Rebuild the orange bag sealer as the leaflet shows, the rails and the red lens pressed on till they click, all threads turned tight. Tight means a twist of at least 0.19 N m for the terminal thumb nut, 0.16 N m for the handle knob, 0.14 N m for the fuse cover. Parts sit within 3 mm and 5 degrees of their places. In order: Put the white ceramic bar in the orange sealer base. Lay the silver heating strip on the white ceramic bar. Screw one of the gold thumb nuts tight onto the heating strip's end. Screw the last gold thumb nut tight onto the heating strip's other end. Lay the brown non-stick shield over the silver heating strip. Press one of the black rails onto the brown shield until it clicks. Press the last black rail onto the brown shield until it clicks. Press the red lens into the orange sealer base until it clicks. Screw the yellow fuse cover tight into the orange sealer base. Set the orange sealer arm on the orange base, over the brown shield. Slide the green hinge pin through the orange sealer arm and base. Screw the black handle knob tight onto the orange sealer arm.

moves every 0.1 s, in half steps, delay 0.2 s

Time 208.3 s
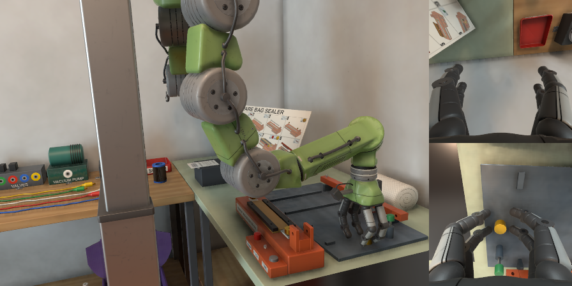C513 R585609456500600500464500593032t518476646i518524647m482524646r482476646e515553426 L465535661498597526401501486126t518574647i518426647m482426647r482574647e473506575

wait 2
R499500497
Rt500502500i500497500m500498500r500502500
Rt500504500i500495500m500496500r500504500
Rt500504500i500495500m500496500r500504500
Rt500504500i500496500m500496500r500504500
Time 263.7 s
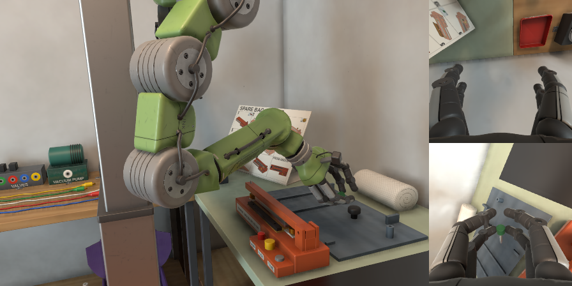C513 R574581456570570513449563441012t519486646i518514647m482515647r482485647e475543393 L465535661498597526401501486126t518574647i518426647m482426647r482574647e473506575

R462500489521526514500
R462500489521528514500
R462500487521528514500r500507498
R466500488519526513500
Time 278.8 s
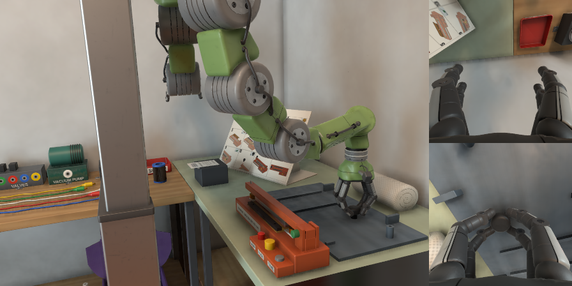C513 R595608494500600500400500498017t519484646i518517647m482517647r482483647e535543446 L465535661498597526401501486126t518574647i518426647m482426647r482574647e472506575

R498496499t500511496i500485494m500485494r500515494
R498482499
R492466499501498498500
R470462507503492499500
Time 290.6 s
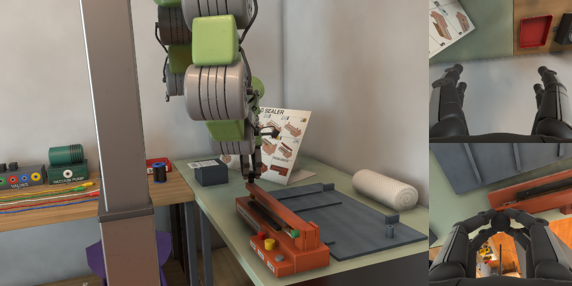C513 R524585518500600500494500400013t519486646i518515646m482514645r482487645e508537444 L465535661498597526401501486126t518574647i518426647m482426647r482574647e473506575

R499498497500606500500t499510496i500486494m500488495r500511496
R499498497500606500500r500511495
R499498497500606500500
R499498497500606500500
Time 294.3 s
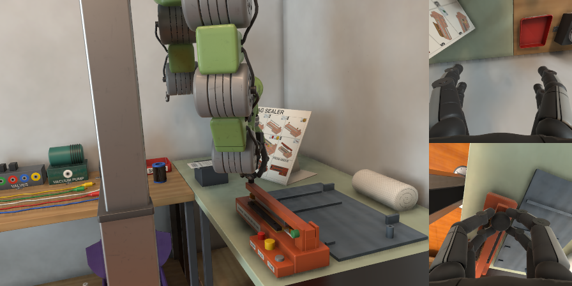C513 R524584518500600500580500560020t519482647i518518646m482517646r482483646e509549447 L465535661498597526401501486126t518574647i518426647m482426647r482574647e473506575

hold
R499498497500476500500
R499498497500436500500
R499500497500410500500
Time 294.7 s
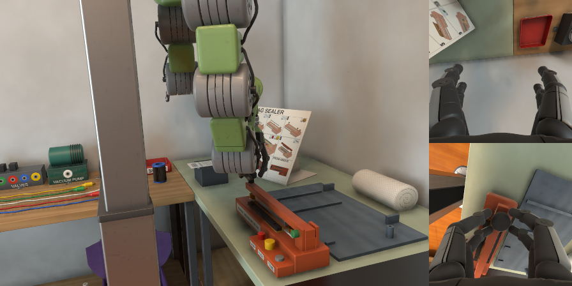C513 R524584518500600500579500562028t518478647i518522646m482523647r482478646e509549447 L465535661498597526401501486126t518574647i518426647m482426647r482574647e473506575

R499500497500402500500
R499498497500400500500t500499500
R499498497500400500500
R499500497500400500500
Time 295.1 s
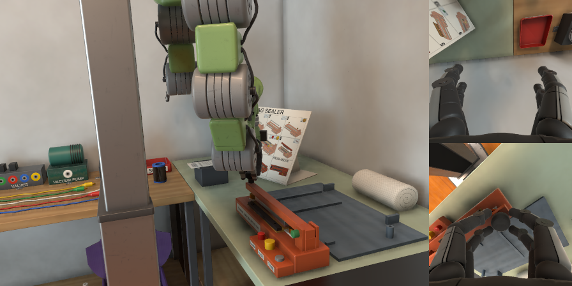C513 R524584518500600500523500597029t518478647i518522646m482523647r482478647e509548447 L465535661498597526401501486126t518574647i518426647m482426647r482574647e473506575

R501500498500400500500
R499498497502402501500
R499498497502402501500
R499500497500400500500
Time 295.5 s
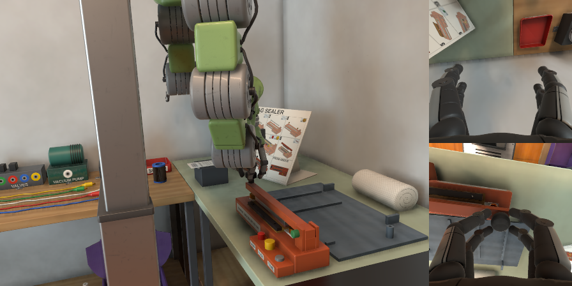C513 R524584518500600500449500586029t518477647i518522646m482523647r482478647e509546446 L465535661498597526401501486126t518574647i518426647m482426647r482574647e473506575

R499498497501400498500
R499498497501400498500
R499498497500400500500
R499500497500402500500
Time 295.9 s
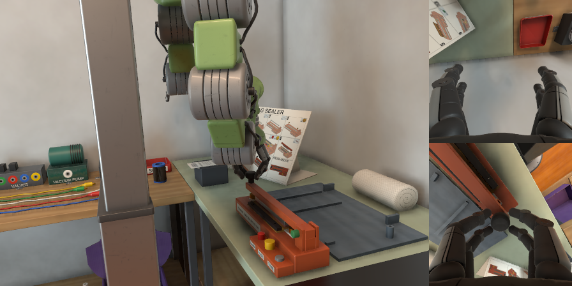C513 R524584518500600500404500527029t518477647i518522646m482523647r482478647e509543445 L465535661498597526401501486126t518574647i518426647m482426647r482574647e473506575

R499500497500402500500
R499498497500400500500
R499498497500400500500
R499500497500400500500
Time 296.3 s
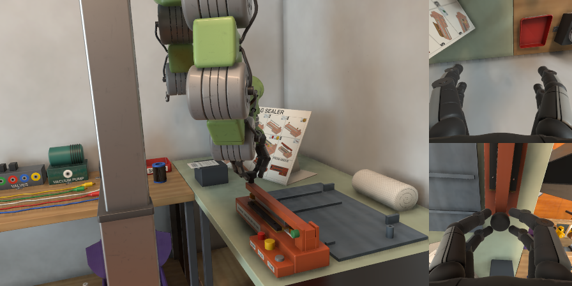C513 R524584518500600500411500454029t518477647i518522646m482523647r482478647e508541445 L465535661498597526401501486126t518574647i518426647m482426647r482574647e473506575

R499498497500400500500
R499498497502400501500
R501500498502402501500
R499500497500402500500
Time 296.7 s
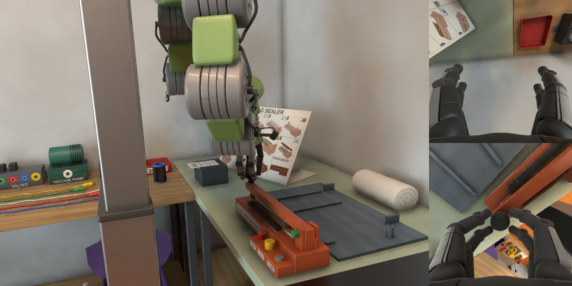C513 R524584518500600500468499405029t518477647i518522646m482523647r482478647e508538444 L465535661498597526401501486126t518574647i518426647m482426647r482574647e473506575

R499498497501400498500
R499498497500422500500
R499498497500464500500
hold
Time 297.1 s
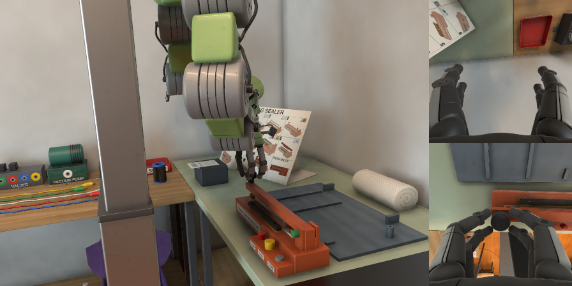C513 R524584518500600500540500409029t518477647i518522646m482523647r482478647e508535444 L465535661498597526401501486126t518574647i518426647m482426647r482574647e473506575

hold
Rt500503500i500498500m500497500r500503500
Rt500505500i500495500m500495500r500505500
Rt500505500m500495500r500505500
Rt500505500i500495500m500495500r500505500
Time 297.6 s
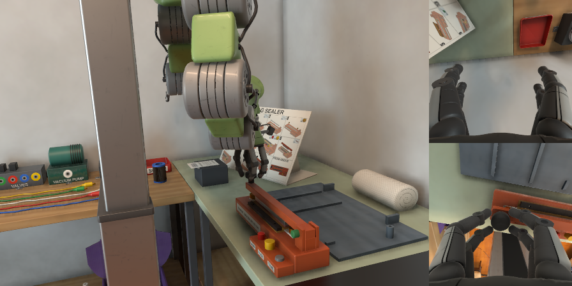C513 R524584518500600500548500412029t518477647i518522646m482523647r482478647e508534443 L465535661498597526401501486126t518574647i518426647m482426647r482574647e473506575

Rt500504500i500495500m500495500r500504500
Rt500504498i500495498m500495498r500505498
Rt500507497i500490496m500491496r500510496
hold
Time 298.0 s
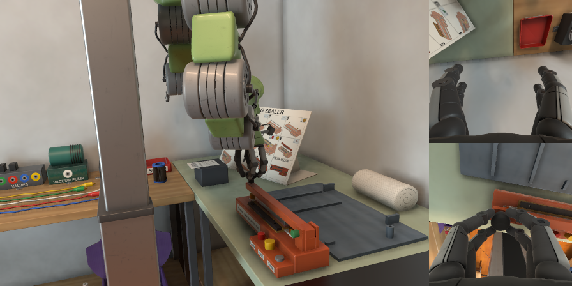C513 R524584518500600500548500412017t518484647i518516647m482516647r482484647e508534443 L465535661498597526401501486126t518574647i518426647m482426647r482574647e473506575

R499498497500506500500t500507498i500490497m500492497r500509497
R499498497500542500500
R499498497500580500500
R499498497500598500500i500491496r500507497
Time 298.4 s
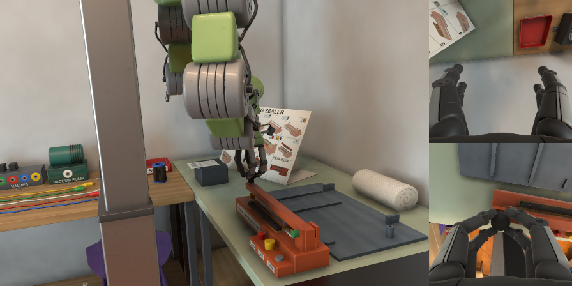C513 R524584518500600500546500411013t518486646i518514646m482513645r482487645e508535444 L465535661498597526401501486126t518574647i518426647m482426647r482574647e473506575

R499500497500600500500t500508497i500489496m500491497r500509497
R499498497500600500500t500509496i500488495m500489496r500511496
R499498497500600500500t500510496i500486494m500488496r500512495
R499498497501600498500
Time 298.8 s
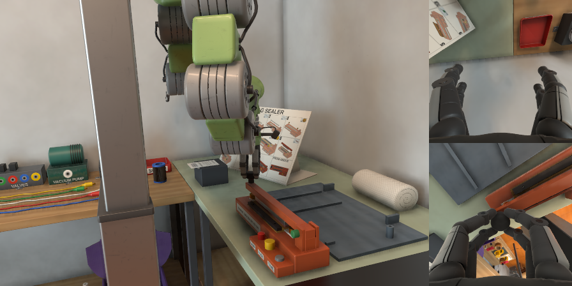C513 R524584518500600500471500404012t519486646i518514646m482513645r482487645e508537444 L465535661498597526401501486126t518574647i518426647m482426647r482574647e473506575

R499498497501600498500t500511496i500485494m500487495r500514495
R499498497500600500500
R499498497500600500500
R499498497500600500500
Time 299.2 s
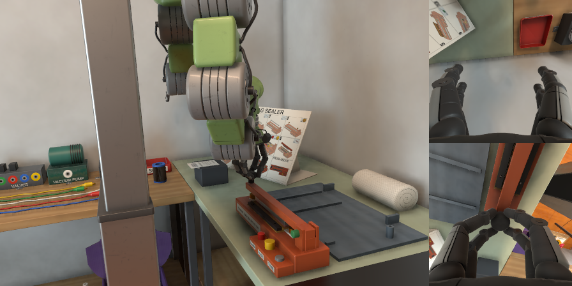C513 R524584518500600500413500451011t519487646i518513646m482512645r482488646e508541444 L465535661498597526401501486126t518574647i518426647m482426647r482574647e473506575

R499500497500602500500t499508496i500487495m500490496r500511495
R499500497500602500500t499507497i500489496m500492497r500509496
R499498497500600500500t499506498i500491497m500493498r500507497
R499498497500600500500i500490496r500508497
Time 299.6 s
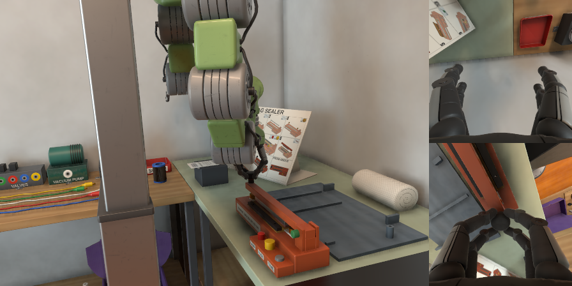C513 R524584518500600500403500526010t519487646i518513646m482512645r482488646e509543445 L465535661498597526401501486126t518574647i518426647m482426647r482574647e473506575

R499500497500600500500t499507497i500489496m500492497
R499500497500600500500t499506497i500491496m500493497r500507497
R499498497500600500500t499505498i500492497m500495498r500506498
R499498497500600500500i500493497r501505498e501504504
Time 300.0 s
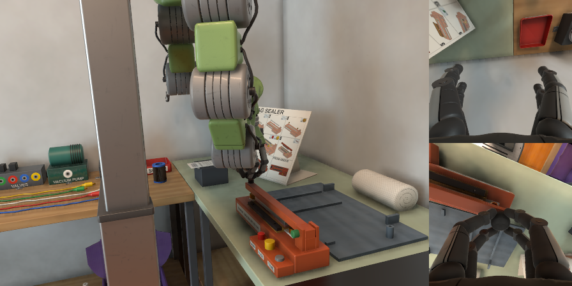C513 R524584518500600500448500585011t519487646i518514646m482513646r482488646e509546446 L465535661498597526401501486126t518574647i518426647m482426647r482574647e473506575

R499498497502600501500t500508497i501489496m501491497r501509497
R499500497502600501500e499500502
R499498497500600500500
R499498497500600500500t499507497m501492497
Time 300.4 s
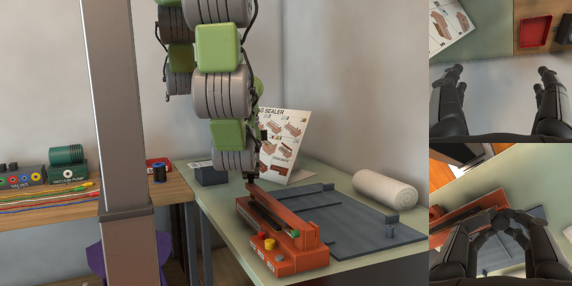C513 R524584518500600500522500598011t519487646i518513646m482513646r482488646e509547446 L465535661498597526401501486126t518574647i518426647m482426647r482574647e473506575

R498500499500594500500t499506498i501491497m501494498r501507498
R499498497500558500500t499505498i501493497m501495499r501505498
R499498497500520500500t500504498m501496499r501504498
Rt500503499i501496498m501498499r501502499
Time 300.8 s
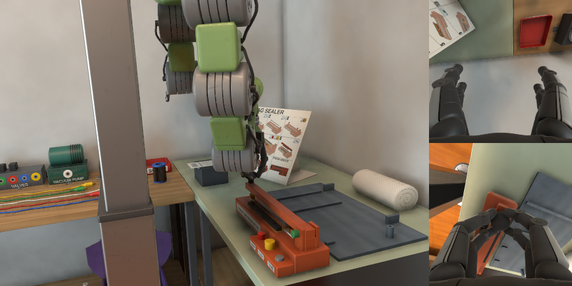C513 R524584518500600500579500561011t519487646i518514646m482513646r482488646e509548447 L465535661498597526401501486126t518574647i518426647m482426647r482574647e473506575

Rm501498499r501502499
Rt499503499i501497499
Rt500501500i500498500m500499500r500501500
Rt500499500i500499500m500501500r500499500
Rt500499500i500501500
Rt500498500i500502500m500502500r500498500
Rt500497500i500503500m500503500r500497500
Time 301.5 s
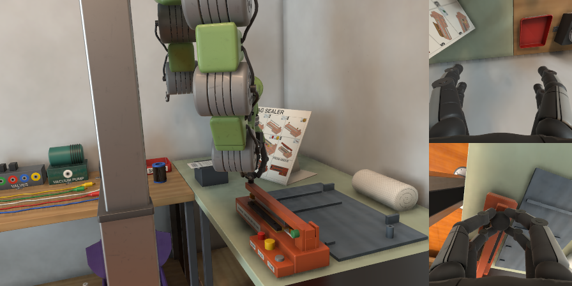C513 R524584518500600500582500558015t519485647i518515646m482514646r482486646e509548447 L465535661498597526401501486126t518574647i518426647m482426647r482574647e473506575

Rt500494500i500506500m500507500r500493500
Rt500493500i500507500m500507500r500491500
Rt500496500i500504500
Ri500502500r500497500
R499500497500492500500
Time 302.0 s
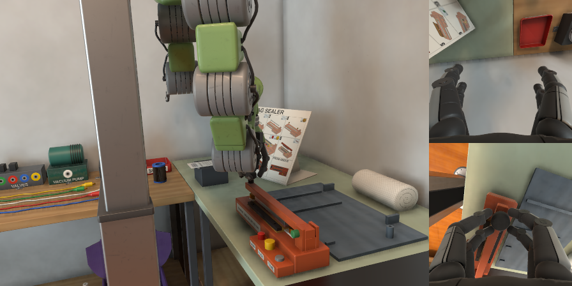C513 R524584518500600500582500558028t519478647i518521647m482521646r482479646e509548447 L465535661498597526401501486126t518574647i518426647m482426647r482574647e473506575

R499500497500456500500
R499498497500420500500
R499498497500402500500
R499498497502398501500
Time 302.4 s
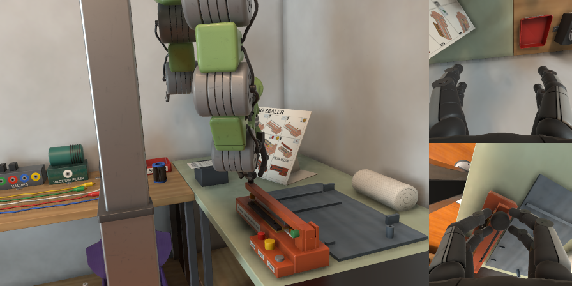C513 R524584518500600500566501575029t519478647i518522647m482522646r482477646e509548447 L465535661498597526401501486126t518574647i518426647m482426647r482574647e473506575

R499500497502400501500
R499500497501400498500
R499498497501398498500
R499498497500398500500
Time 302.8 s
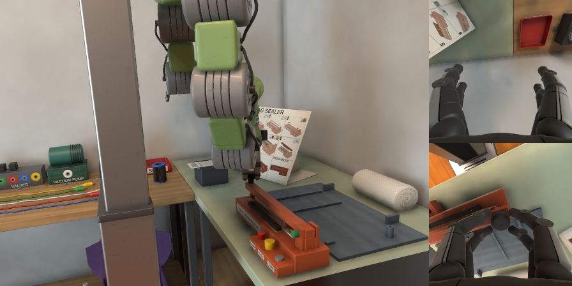C513 R524584518500600500496500600029t519478647i518522647m482522646r482477646e509546446 L465535661498597526401501486126t518574647i518426647m482426647r482574647e473506575

R499498497500400500500
R499500497500398500500
R499500497500398500500
R499500497500400500500
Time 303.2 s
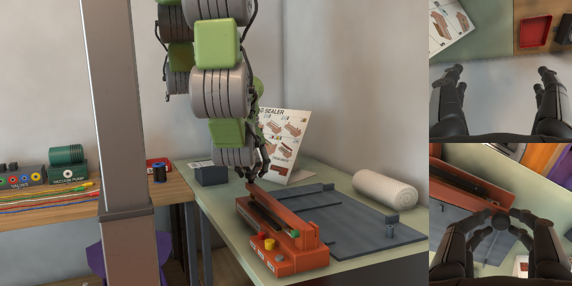C513 R524584518500600500434500575029t519478647i518522647m482522646r482477646e509544445 L465535661498597526401501486126t518574647i518426647m482426647r482574647e473506575

R499498497500400500500
R499498497500398500500
R499498497500398500500
R499500497500398500500
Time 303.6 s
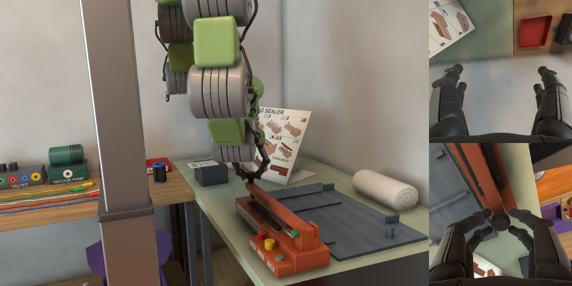C513 R524584518500600500400500498029t519478647i518522647m482522646r482477646e509542445 L465535661498597526401501486126t518574647i518426647m482426647r482574647e473506575

R499498497500398500500
R499498497503400499500
R501498498502400501500
R499500497500398500500
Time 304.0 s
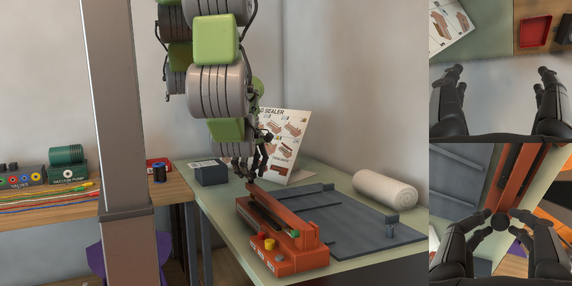C513 R524584518500600499424499435029t519478647i518522647m482522646r482477646e508539445 L465535661498597526401501486126t518574647i518426647m482426647r482574647e473506575

R498498499500398500500
R499498497500400500500
R499498497502400501500
R499500497502406501500
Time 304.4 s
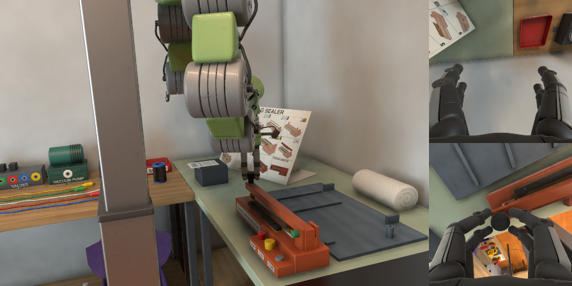C513 R524584518500600499501499400029t519478647i518522647m482522646r482477646e508536444 L465535661498597526401501486126t518574647i518426647m482426647r482574647e473506575

R499500497501442498500
R499498497501480498500
hold
hold
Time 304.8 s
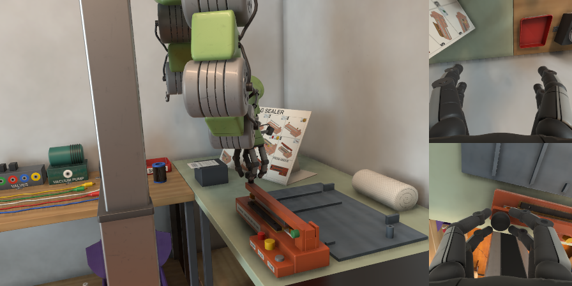C513 R524584518500600500553500415029t519478647i518522647m482522646r482477646e508534443 L465535661498597526401501486126t518574647i518426647m482426647r482574647e473506575

Rt499503500i500497500m500498500r500502500
Rt499505500i500495500m500496500r500504500
Rt500505500i500495500
Rt500505500i500495500m500496500r500504500
Rt500504500i500496500m500496500r500504500
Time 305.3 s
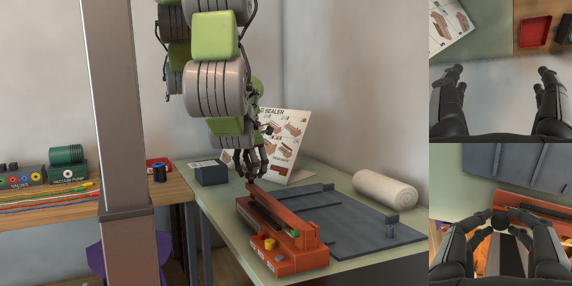C513 R524584518500600500553500415026t518479647i518521647m482521646r482478646e508534443 L465535661498597526401501486126t518574647i518426647m482426647r482574647e473506575

Ri500497500m500496500r500504500
Rm500501500r500500501
Rt500505498i500494498m500496499r500504499
Rt500508496i500489495m500491496r500509496
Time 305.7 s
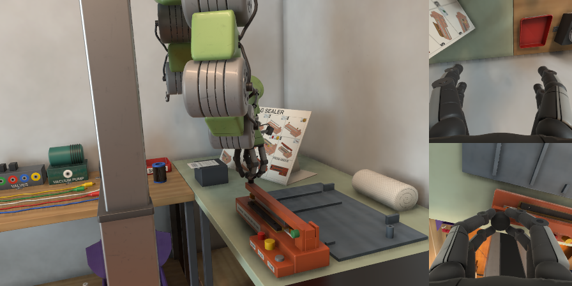C513 R524584518500600500553500415015t518485647i518516647m482516646r482484646e508534443 L465535661498597526401501486126t518574647i518426647m482426647r482574647e473506575

Rt500505498i500493497m500494498r500506498
R499500497500508500500t500505498i500493497m500494498r500505498
R499498497500542500500t500506498i500492497m500493497r500507497
R499498497500580500500i500491497m500492497r500508497
R501498498500596500500
R501498498500600500500t500506498i500491497m500491497r500508497
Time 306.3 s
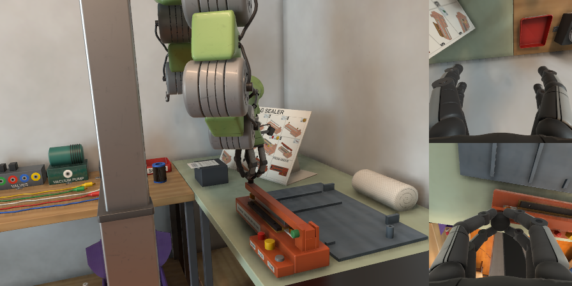C513 R524584518500600500540500408010t519487646i518513645m482514645r482486645e508535443 L465535661498597526401501486126t518574647i518426647m482426647r482574647e473506575

R499498497500600500500t500507497i500489495m500490496r500510496
R499498497500602500500t500508496i500488494m500488495r500512495
R499498497500602500500t499509496i500487494
R499498497501600498500i500488495
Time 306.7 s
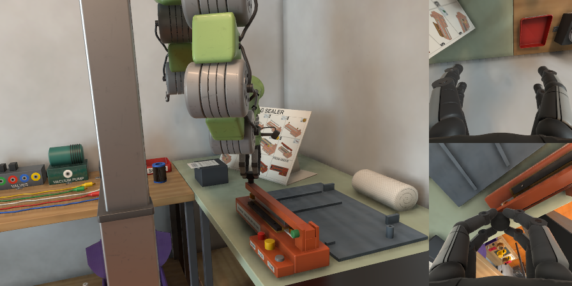C513 R524584518500600500467500406008t519488646i518512645m482513645r482486645e508537444 L465535661498597526401501486126t518574647i518426647m482426647r482574647e473506575

R499498497500600500500r500512495
R498498499500600500500
R499498497500600500500
R499498497500600500500
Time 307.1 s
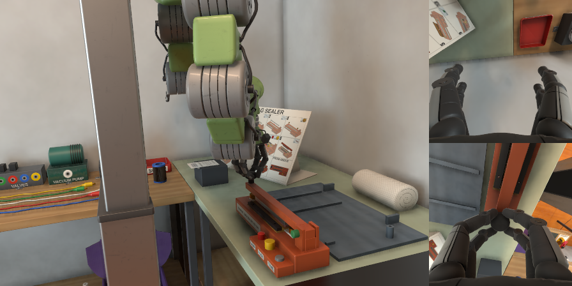C513 R524584518500600500415500447007t519489645i518511645m482513645r482486645e508541444 L465535661498597526401501486126t518574647i518426647m482426647r482574647e473506575

R499498497500600500500
R499498497500600500500
R499498497500600500500
R499498497500600500500
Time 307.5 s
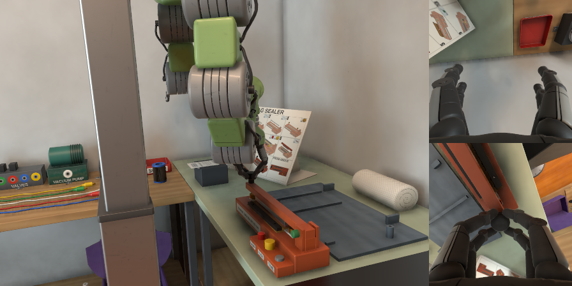C513 R524584518500600500404500530007t519489645i518511645m482513645r482486645e509543445 L465535661498597526401501486126t518574647i518426647m482426647r482574647e473506575

R499498497500600500500
R499498497500600500500
R499498497500600500500
R499498497500602500500
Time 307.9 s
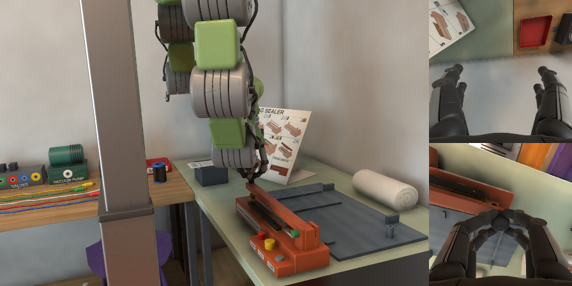C513 R524584518500600500451500587007t519489645i518511645m482513645r482486645e509546446 L465535661498597526401501486126t518574647i518426647m482426647r482574647e473506575

R499498497500600500500
R499496497500600500500
R499498497500600500500
R499498497501594498500
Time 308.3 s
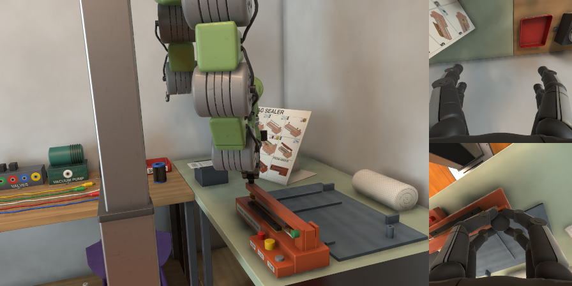C513 R524585518500600500526500597007t519489645i518511645m482513645r482486645e509547447 L465535661498597526401501486126t518574647i518426647m482426647r482574647e473506575

R499498497501558498500
R499498497500520500500
Rt500504499i500493497m500493498r500507497
Re499492497
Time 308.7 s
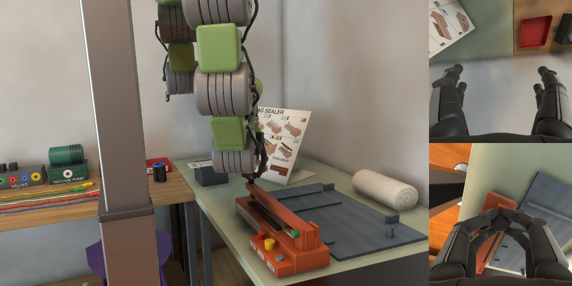C513 R524585518500600500578500563007t519489645i518511645m482513645r482486645e509549447 L465535661498597526401501486126t518574647i518426647m482426647r482574647e473506575

hold
Rt499505498r500508497
Rt499504498i500494498m500495498r500506498
Rt500501499i500498499m500498499r500502499
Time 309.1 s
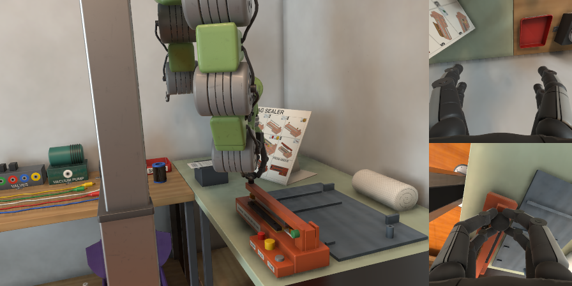C513 R524584518500600500579500562008t519488646i518512645m482513645r482486645e509548447 L465535661498597526401501486126t518574647i518426647m482426647r482574647e473506575

Rt500499500i500501500m500501500r500499500
Rt500499500i500501500m500501500r500499500
Rt500498500i500502500m500502500r500498500
R499498497t500497500i500502500m500502500r500498500
Rt500492500i500507500m500506500r500494500
Rt499491501i500509501m500508501r500491501
Rt499494501i500507501m500506501r500494501
Rm500502501r500498501
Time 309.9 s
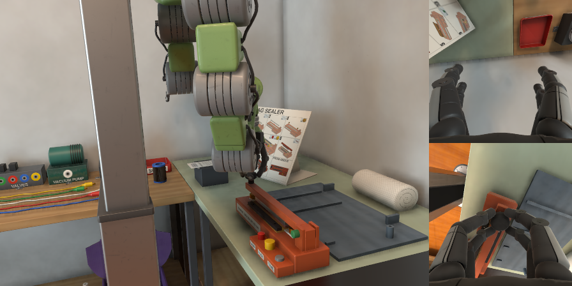C513 R524584518500600500579500562017t519483646i518516645m482517645r482482646e509548447 L465535661498597526401501486126t518574647i518426647m482426647r482574647e473506575

R499498497500492500500r500501500
R499498497500456500500r500501500
R499500497502420501500
R499500497500404500500
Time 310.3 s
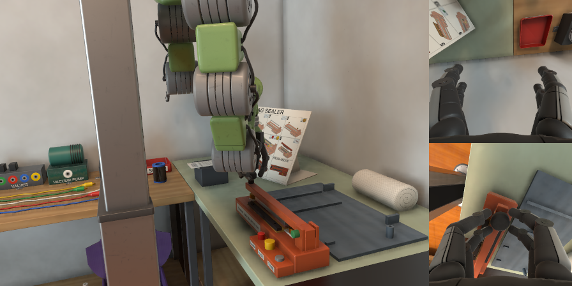C513 R524584518500600500577500564029t518477647i518522646m482522646r482477647e509548447 L465535661498597526401501486126t518574647i518426647m482426647r482574647e473506575

R499498497500398500500m500501500
R499498497500398500500
R499500497500398500500
R499500497500400500500
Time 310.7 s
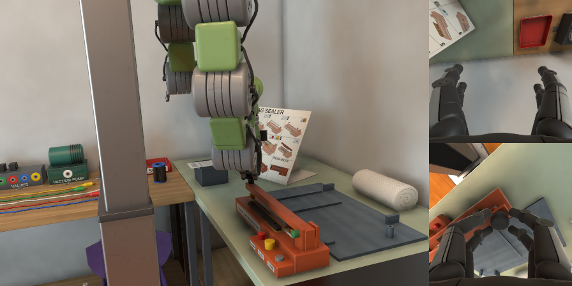C513 R524584518500600500519500598029t518477647i518522646m482522647r482477646e509547447 L465535661498597526401501486126t518574647i518426647m482426647r482574647e473506575

R499498497500400500500
R499498497500398500500
R499498497500398500500
R499500497500400500500
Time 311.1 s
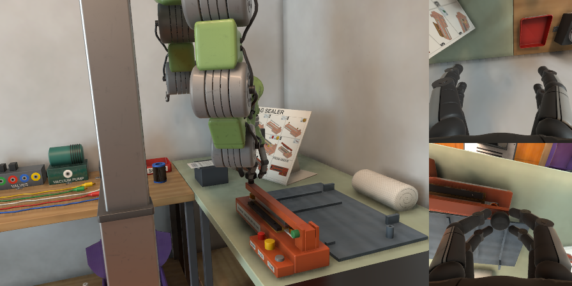C513 R524584518500600500445500584029t518477647i518522646m482523647r482477646e509545446 L465535661498597526401501486126t518574647i518426647m482426647r482574647e473506575

R499500497500400500500
R499498497502398501500
R499498497500398500500
R499500497500400500500
